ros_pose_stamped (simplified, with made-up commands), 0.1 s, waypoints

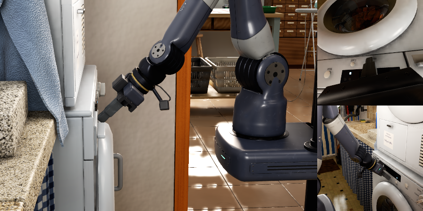R 485 66 772, 71 -12 -70, -1 98 -18, 0. Camera 476 1368 1111, -10 -97 -23, -100 10 1
pose: {position: {x: 0.4851, y: 0.0660, z: 0.7722}, orientation: {x: -0.039, y: 0.921, z: -0.081, w: 0.380}}
gripper: {position: 0.0000}

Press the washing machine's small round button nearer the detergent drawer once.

pose: {position: {x: 0.4885, y: 0.0658, z: 0.7731}, orientation: {x: -0.037, y: 0.922, z: -0.083, w: 0.375}}
gripper: {position: 0.0004}
